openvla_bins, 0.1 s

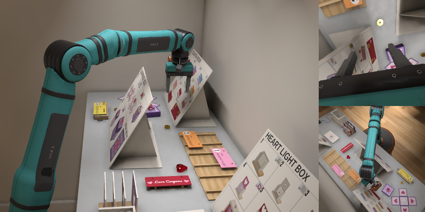R 79 -72 1731, -5 89 45, -99 2 -15, 75. Base. Camera 727, 3 -93 -36

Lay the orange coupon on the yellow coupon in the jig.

134 137 113 129 128 128 174 128 128 128
